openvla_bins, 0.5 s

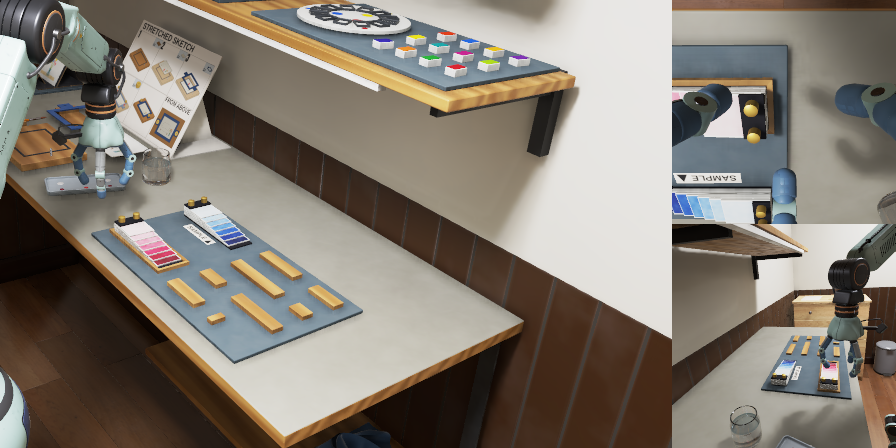R -487 -86 1670, -10 89 44, -18 -45 87, 73, tips 0 -45 147, 38 22 147, -38 23 147. Base. Camera 833, 10 -89 -44

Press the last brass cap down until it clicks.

106 112 115 128 128 128 133 128 128 128 128 128 128 128 128 128 128 128 128
